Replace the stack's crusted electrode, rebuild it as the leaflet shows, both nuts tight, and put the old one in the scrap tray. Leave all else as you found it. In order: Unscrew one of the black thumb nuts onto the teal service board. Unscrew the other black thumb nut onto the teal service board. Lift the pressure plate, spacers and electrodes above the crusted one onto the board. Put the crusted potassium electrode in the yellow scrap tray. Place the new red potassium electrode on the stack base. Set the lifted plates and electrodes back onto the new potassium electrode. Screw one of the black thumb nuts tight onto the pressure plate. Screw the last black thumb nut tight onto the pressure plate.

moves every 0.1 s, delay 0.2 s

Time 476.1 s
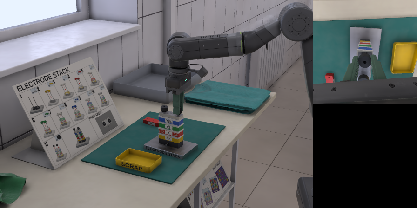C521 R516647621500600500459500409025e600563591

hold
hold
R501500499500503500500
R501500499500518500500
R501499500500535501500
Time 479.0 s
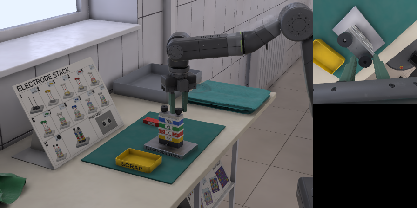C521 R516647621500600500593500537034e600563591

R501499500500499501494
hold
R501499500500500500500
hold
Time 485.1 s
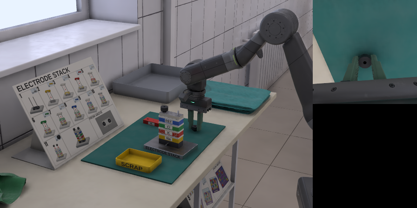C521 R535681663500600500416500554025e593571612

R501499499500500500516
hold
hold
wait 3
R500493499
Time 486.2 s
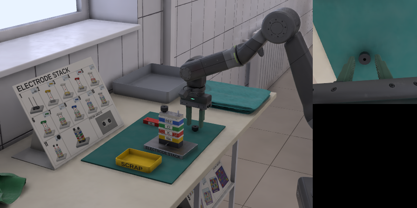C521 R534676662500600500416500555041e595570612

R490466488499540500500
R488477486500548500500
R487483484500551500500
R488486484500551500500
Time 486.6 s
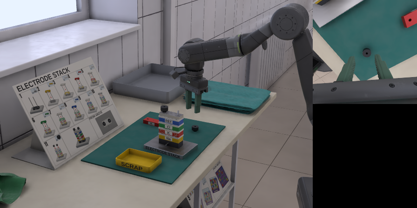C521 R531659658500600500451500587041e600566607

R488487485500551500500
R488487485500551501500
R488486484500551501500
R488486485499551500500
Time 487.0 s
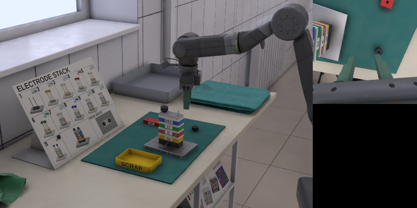C521 R525653652500600501527499596041e599566604

R488487485499551500500
R488487485500552500500
R488486484500551500500
R488487485500551501500
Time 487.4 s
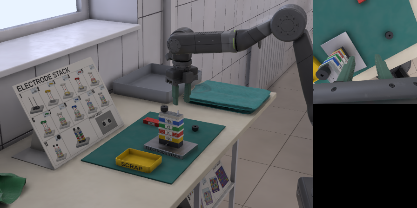C521 R519647645500600500587500549041e598566601

R488487485500551501500
R488486485500551500500
R488486485500551500500
R488487484500551501500
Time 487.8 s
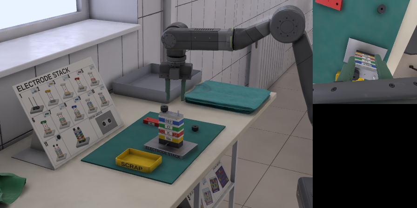C521 R514642639500600500596500474041e596566598

R488487485500551501500
R488490485499550500500
R488495486499549500500
R491503489500538500500
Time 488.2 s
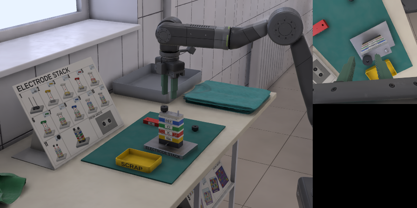C521 R508636632500600500550500413041e593567596

R497513494500519500500
R500515498
R501507500500501501500
hold
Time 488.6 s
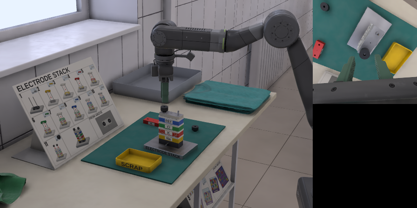C521 R505639628500600500507500400041e590569595

hold
hold
R501509500
R501517500
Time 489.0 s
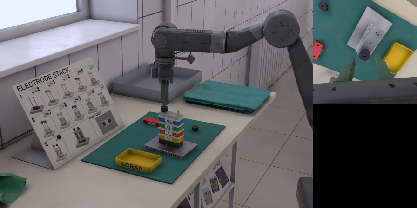C521 R505640628500600500507500400041e590569595

R501517500
R501512500
R501506500
hold
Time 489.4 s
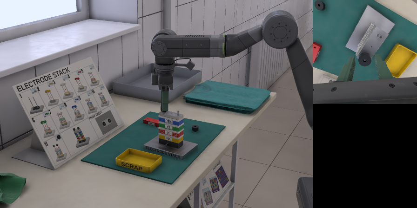C521 R505647628500600500507500400041e589570595

hold
hold
R501499499500500500492
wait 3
R501499500501500500492
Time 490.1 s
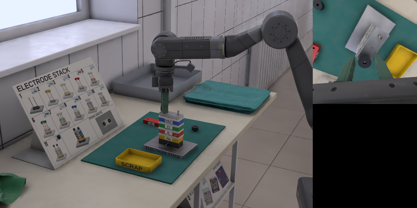C521 R505648628500600500507500400041e589570595

R501499500501500500492
R501500500500500500492
hold
R501500500500499500500
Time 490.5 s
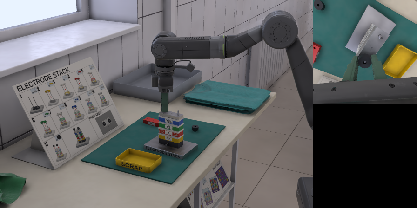C521 R505648628500600501507501400026e589570595

R501500499500494500492
R501500499500487500500
R501500499500474500500
R501499500500461500500
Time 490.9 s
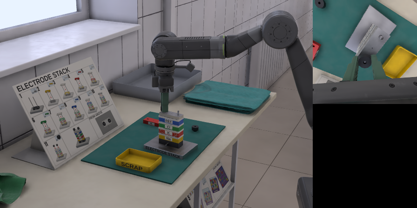C521 R505648628500600500511501401026e589570595

R501499500500453500500
R501499499500448499500
R501499499500446499500
R501499499500446500500
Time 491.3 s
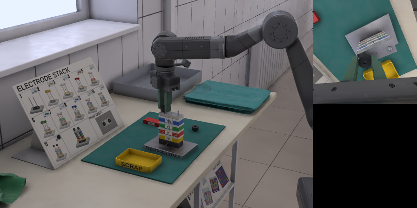C521 R505648628500600500560500420026e589570595

R501499499500446500500
R501499499500445499500
R501499499500445499500
R501499499500446499500
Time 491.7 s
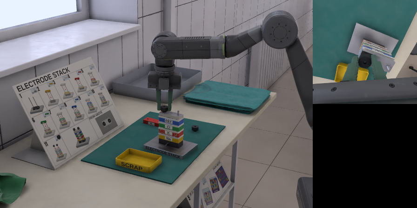C521 R504648628500600500600500501026e589570595

R501499499500446499500
R501499499500446500500
R501499499500446500500
R501499499500446500500
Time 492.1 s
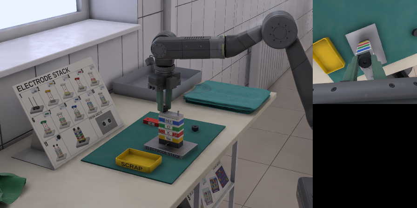C521 R504648628500600500567500574026e589570595

R501499499500446500500
R501499499500445500500
R501499499500445500500
R501499500501446500500
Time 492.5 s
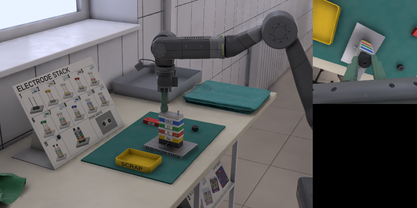C521 R504648628500600500490500600026e589570595

R501499500501446500500
R501499500500446500500
R501499500500446500500
R501499500500446500500
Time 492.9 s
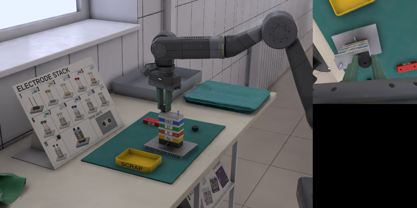C521 R504647628500600500420500560026e589570595

R501499500500446500500
R501499500500445500500
R501499500500445500500
R501499500500447500500
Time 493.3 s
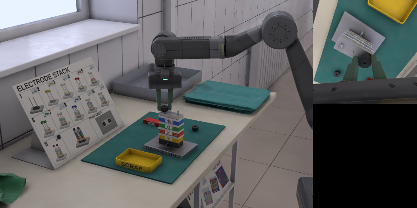C521 R504647628500600500402500482026e589570595

R501499500500451500500
R501500500500457500500
R501500500500474500500
hold
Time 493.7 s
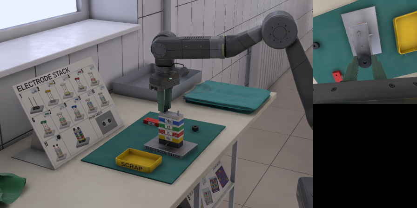C521 R505647628500600500436500423026e589570595

hold
hold
R500500500500500500510
R500500500500500500507
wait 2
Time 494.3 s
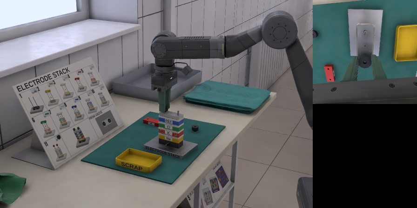C521 R505647628500600500456500410026e589570595

R502498499500510500500
R502498499500528500500
R501499500500543500500
R501500500501551500500
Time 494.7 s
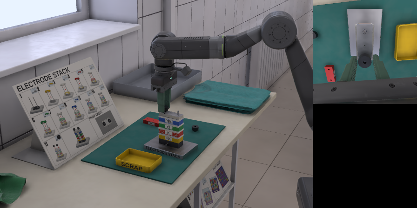C521 R504648628500600500450500413033e589570595

R501499500501554500500
R501499499500555501500
R501499499500555501500
R501499500500555500500
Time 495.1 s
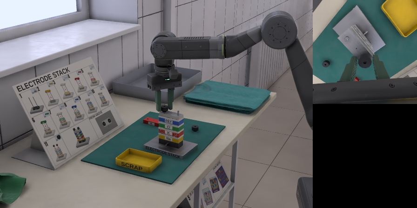C521 R504648628500600500409501459033e589570595

R501499500500556500500
R501500500500556500500
R501499499500555500500
R501499499500555500500
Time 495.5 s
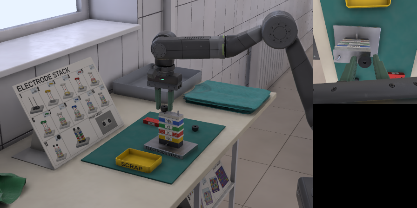C521 R504647628500600500414500551033e589570595

R501499500500555500500
R501499500500555500500
R501500500500555500500
R501500499500555501500
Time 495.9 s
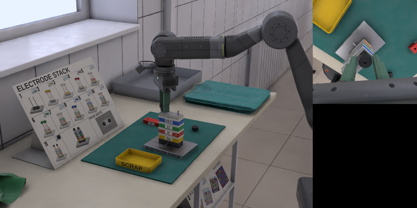C521 R504647628500600500471500596033e589570595

R501499500500556501500
R501499500500556500500
R501499500500555500500
R501499499500555500500
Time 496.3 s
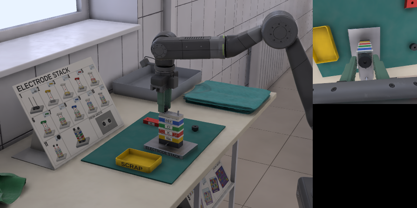C521 R505647628500600500561500579033e589570595

R501499499500555500500
R501500500500555501500
R501500500500555501500
R501499500500555500500
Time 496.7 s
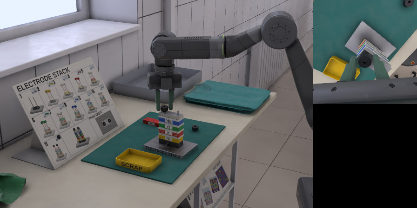C521 R505647628500600500598499517033e589570595

R501499500500556500500
R501499499500556500500
R501499499500553501500
R501499500500548501500
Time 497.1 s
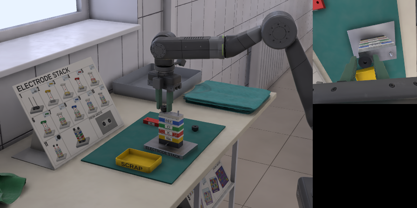C521 R504648628500600500578500438033e589570595

R501499500500535500500
R501499500500516500500
hold
hold
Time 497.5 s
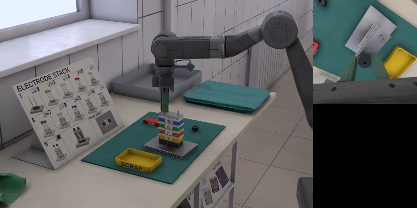C521 R504647628500600500509500400033e589570595

hold
R501499499500500500494
hold
hold
R501500500500500500494
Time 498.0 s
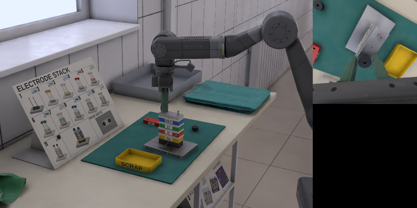C521 R505647628500600500506500400033e589570595

hold
R501500500500500500494
hold
hold
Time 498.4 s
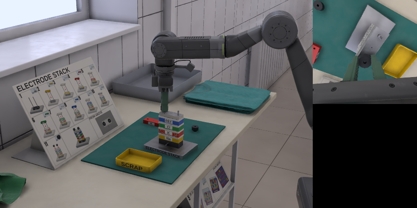C521 R505647628500600500506500400025e589570595

R501500499500497500500
R501500499500491500500
R501500499500480500500
R501500499500467500500
R501500500500457500500
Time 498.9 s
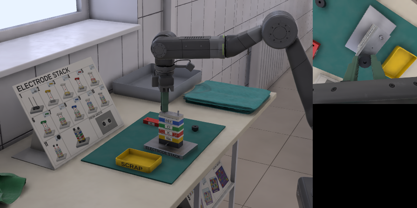C521 R505647628500600500516500401024e589570595

R501500500500450500500
R501500499500447500500
R501500499500446500500
R501500499500446500500
